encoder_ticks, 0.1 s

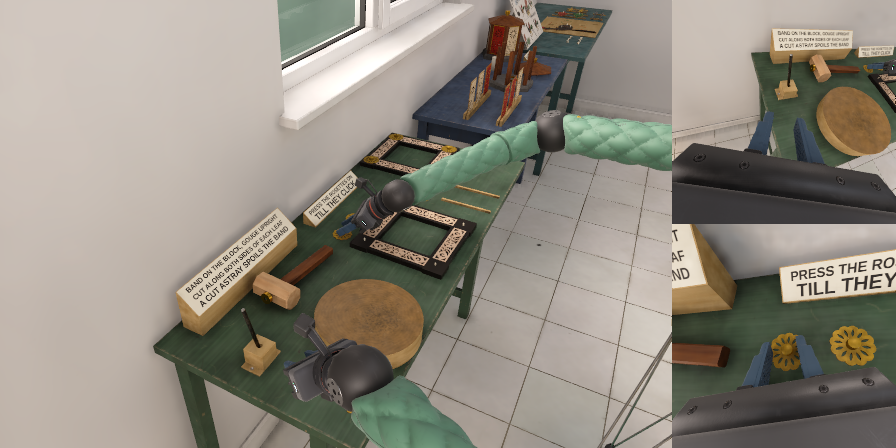R joints 74 32 -91 88 -146 52 66, 988 -79 807, 73 13 -67, 18 -98 0, 34. L joints 36 90 -42 116 -94 33 2, 728 528 994, 71 -34 -61, -43 -90 0, 30. Torso joints 627. Base. Camera 376 1005 1688, 42 -71 -57, -86 -50 -1
2895,2414,1010,3046,382,2637,2796,34,2460,3070,1575,3370,975,2420,2071,30,627,0,0,2048

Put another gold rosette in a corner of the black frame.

2888,2412,1011,3041,374,2633,2799,34,2460,3070,1575,3370,975,2420,2071,30,627,0,0,2048
